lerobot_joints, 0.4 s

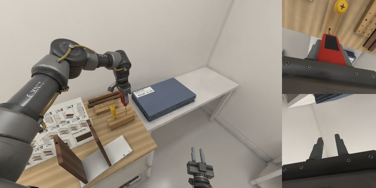R joints 0 28 -65 95 65 -2 23, 471 -226 102, 100 1 0, -1 100 0, 32. L joints 99 15 -127 62 -62 23 96, 653 242 229, 1 0 -100, 69 72 0, 42. Torso joints 930. Base. Head 12 42. Camera 133 18 773, 73 16 -67, 21 -98 0
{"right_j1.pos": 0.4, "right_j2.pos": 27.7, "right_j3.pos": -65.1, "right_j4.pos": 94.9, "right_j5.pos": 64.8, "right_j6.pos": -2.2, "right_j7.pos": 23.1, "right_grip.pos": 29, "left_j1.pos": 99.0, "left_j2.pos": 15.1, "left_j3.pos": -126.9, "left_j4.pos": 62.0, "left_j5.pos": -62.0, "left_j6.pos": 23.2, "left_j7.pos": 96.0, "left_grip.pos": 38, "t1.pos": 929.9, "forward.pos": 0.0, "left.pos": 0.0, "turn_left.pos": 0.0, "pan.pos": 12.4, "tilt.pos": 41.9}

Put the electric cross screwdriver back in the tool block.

{"right_j1.pos": 0.4, "right_j2.pos": 27.7, "right_j3.pos": -65.1, "right_j4.pos": 94.9, "right_j5.pos": 64.8, "right_j6.pos": -2.2, "right_j7.pos": 23.1, "right_grip.pos": 29, "left_j1.pos": 96.1, "left_j2.pos": 15.3, "left_j3.pos": -126.9, "left_j4.pos": 60.8, "left_j5.pos": -60.4, "left_j6.pos": 21.5, "left_j7.pos": 95.5, "left_grip.pos": 29, "t1.pos": 930.0, "forward.pos": 0.1, "left.pos": 0.0, "turn_left.pos": 0.0, "pan.pos": 12.2, "tilt.pos": 41.9}
